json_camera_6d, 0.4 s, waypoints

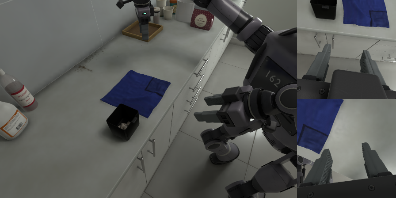R -20 -301 777, 5 65 76, -19 -74 64, 56. L 162 28 487, -57 12 82, 59 -64 50, 57. Camera 599, -4 -65 -76
{"right": {"position": [-0.020, -0.301, 0.777], "rotation": [-0.980, 0.180, -0.088, -0.194, -0.742, 0.641], "gripper": 0.056}, "left": {"position": [0.162, 0.028, 0.487], "rotation": [-0.577, -0.762, -0.293, 0.587, -0.637, 0.499], "gripper": 0.057}}

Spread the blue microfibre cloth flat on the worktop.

{"done": true}
